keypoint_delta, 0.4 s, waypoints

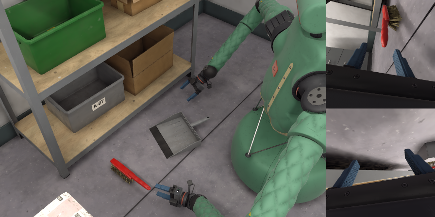R 116 1491 1544, -70 69 -20, 34 7 -94, 99. L -47 1465 844, -91 10 41, 8 100 -5, 57. Camera 1548, -1 73 69, 100 2 0

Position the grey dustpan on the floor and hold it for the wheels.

R518463456501504493507500495 L471519489514480534520506532
